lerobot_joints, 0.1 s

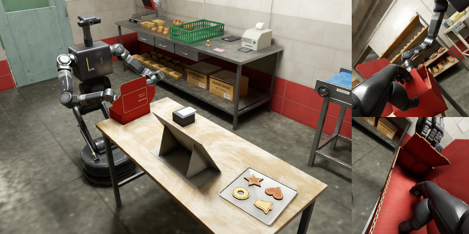R joints 54 21 -56 84 70 -67 -30, 494 -3 836, 1 1 -100, 23 97 1, 86, tips 15 -4 124, 21 96 125, 4 96 124, -13 97 122, -27 96 107. L joints 24 37 -11 99 109 -74 -67, 436 154 938, 14 -62 -77, -6 77 -63, 51, tips 15 -14 124, 21 -80 126, 4 -80 125, -12 -80 121, -27 -82 109. Torso joints 290. Base. Camera 2184 -841 1879, -69 52 -50, 62 78 -4
{"right_j1.pos": 54.1, "right_j2.pos": 21.1, "right_j3.pos": -56.5, "right_j4.pos": 84.3, "right_j5.pos": 69.9, "right_j6.pos": -67.3, "right_j7.pos": -30.0, "right_grip.pos": 89, "right_thumb_x.pos": 14.6, "right_thumb_y.pos": -4.4, "right_thumb_z.pos": 123.6, "right_index_x.pos": 21.3, "right_index_y.pos": 95.9, "right_index_z.pos": 125.4, "right_middle_x.pos": 3.9, "right_middle_y.pos": 96.4, "right_middle_z.pos": 124.3, "right_ring_x.pos": -12.6, "right_ring_y.pos": 96.6, "right_ring_z.pos": 121.9, "right_little_x.pos": -27.3, "right_little_y.pos": 95.7, "right_little_z.pos": 106.7, "left_j1.pos": 23.5, "left_j2.pos": 36.9, "left_j3.pos": -10.7, "left_j4.pos": 98.5, "left_j5.pos": 109.4, "left_j6.pos": -74.0, "left_j7.pos": -67.1, "left_grip.pos": 53, "left_thumb_x.pos": 15.2, "left_thumb_y.pos": -13.9, "left_thumb_z.pos": 124.0, "left_index_x.pos": 21.2, "left_index_y.pos": -79.9, "left_index_z.pos": 125.8, "left_middle_x.pos": 4.0, "left_middle_y.pos": -79.7, "left_middle_z.pos": 125.2, "left_ring_x.pos": -12.3, "left_ring_y.pos": -80.3, "left_ring_z.pos": 121.4, "left_little_x.pos": -27.5, "left_little_y.pos": -81.9, "left_little_z.pos": 109.3, "t1.pos": 289.8, "forward.pos": 0.0, "left.pos": 0.0, "turn_left.pos": 0.0}

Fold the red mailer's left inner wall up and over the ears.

{"right_j1.pos": 53.5, "right_j2.pos": 21.0, "right_j3.pos": -56.9, "right_j4.pos": 83.4, "right_j5.pos": 69.8, "right_j6.pos": -67.1, "right_j7.pos": -30.6, "right_grip.pos": 86, "right_thumb_x.pos": 15.4, "right_thumb_y.pos": -1.8, "right_thumb_z.pos": 124.2, "right_index_x.pos": 21.2, "right_index_y.pos": 95.9, "right_index_z.pos": 125.5, "right_middle_x.pos": 4.0, "right_middle_y.pos": 95.9, "right_middle_z.pos": 125.5, "right_ring_x.pos": -12.6, "right_ring_y.pos": 96.8, "right_ring_z.pos": 121.8, "right_little_x.pos": -27.9, "right_little_y.pos": 96.7, "right_little_z.pos": 106.3, "left_j1.pos": 30.1, "left_j2.pos": 36.9, "left_j3.pos": -18.3, "left_j4.pos": 97.4, "left_j5.pos": 100.9, "left_j6.pos": -74.6, "left_j7.pos": -61.8, "left_grip.pos": 54, "left_thumb_x.pos": 15.4, "left_thumb_y.pos": -13.9, "left_thumb_z.pos": 123.9, "left_index_x.pos": 20.5, "left_index_y.pos": -81.0, "left_index_z.pos": 125.8, "left_middle_x.pos": 4.0, "left_middle_y.pos": -79.8, "left_middle_z.pos": 125.2, "left_ring_x.pos": -12.3, "left_ring_y.pos": -80.7, "left_ring_z.pos": 121.4, "left_little_x.pos": -27.5, "left_little_y.pos": -81.9, "left_little_z.pos": 109.2, "t1.pos": 289.3, "forward.pos": 0.1, "left.pos": 0.0, "turn_left.pos": 0.0}
